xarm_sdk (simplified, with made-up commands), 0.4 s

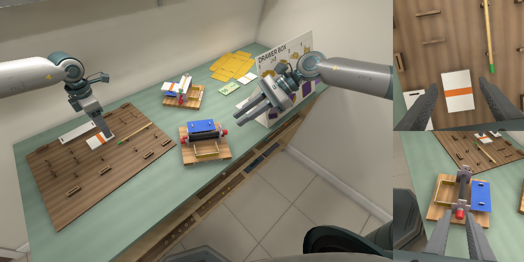R 526 -275 130, 5 70 -71, 100 -7 0, 28. L 667 224 61, 0 0 -100, -87 -50 0, 78. Base. Camera 131 -19 581, 63 -16 -76, -24 -97 0
right.set_servo_cartesian([525.7, -274.8, 129.8, 179.8, -45.0, 85.9])
right.set_gripper_position(184)
left.set_servo_cartesian([667.3, 224.4, 60.9, 179.7, 0.0, -60.1])
left.set_gripper_position(518)
base.move(0.0, 0.0, 0.0)

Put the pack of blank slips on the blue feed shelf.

right.set_servo_cartesian([525.8, -274.9, 129.8, 179.8, -45.0, 85.9])
left.set_servo_cartesian([668.2, 230.4, 51.9, 179.9, 0.1, -59.7])
